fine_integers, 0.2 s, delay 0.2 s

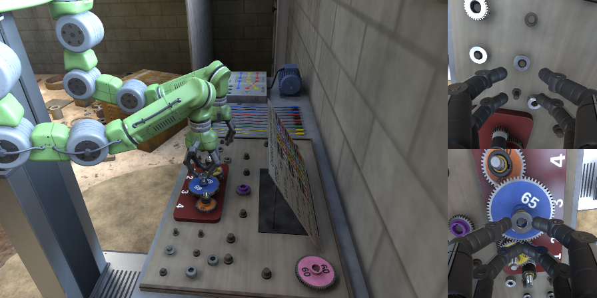R 487 -8 99, -1 0 -100, -100 9 1, 22, tips 19 -19 146, 18 19 146, -18 5 145, -18 -5 145. L 505 227 72, -1 -1 -100, 99 16 -1, 37, tips 19 27 147, 18 -26 147, -18 -26 146, -18 26 147. Base. Camera 653 -767 656, -11 84 -53, 99 11 -4
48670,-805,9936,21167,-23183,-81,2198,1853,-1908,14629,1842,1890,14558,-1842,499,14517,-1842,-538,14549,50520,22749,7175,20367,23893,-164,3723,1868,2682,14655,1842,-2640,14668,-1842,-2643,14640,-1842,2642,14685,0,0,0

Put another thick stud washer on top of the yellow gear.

48655,-876,8326,21180,-23184,-79,708,1853,-266,13965,1842,-228,13675,-1842,-1511,13383,-1842,1516,13400,50529,22692,6148,20244,23999,-53,3741,1869,2673,14658,1842,-2624,14677,-1842,-2724,14672,-1842,2682,14693,20,3,0
